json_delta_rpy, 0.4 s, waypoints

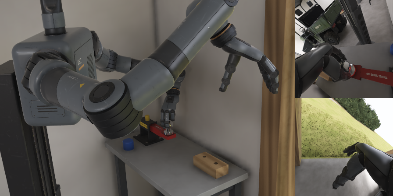R 584 -160 1413, 0 0 -100, 100 0 0, 96, tips 17 -13 122, 29 106 123, 6 107 125, -18 107 121. L 337 537 1012, 0 1 -100, 23 97 1, 39, tips 17 -17 124, 26 -72 125, 6 -73 124, -14 -43 56. Base. Camera 428 -1072 1713, -10 94 -33, 99 9 -7

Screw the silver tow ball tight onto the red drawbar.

{"right": {"position": {"x": 0.3, "y": -1.3, "z": -0.4}, "rotation": {"roll": 0.1, "pitch": 0.0, "yaw": 0.0}}, "left": {"position": {"x": 2.5, "y": -1.2, "z": 2.1}, "rotation": {"roll": 0.2, "pitch": -0.3, "yaw": 19.3}, "grip": 0.45, "thumb": {"thumb_x": 0.2, "thumb_y": 2.6, "thumb_z": 0.0}, "index": {"index_x": 0.0, "index_y": -1.3, "index_z": 0.0}, "middle": {"middle_x": 0.0, "middle_y": -1.3, "middle_z": 0.0}, "ring": {"ring_x": 0.2, "ring_y": 0.5, "ring_z": 0.1}}}
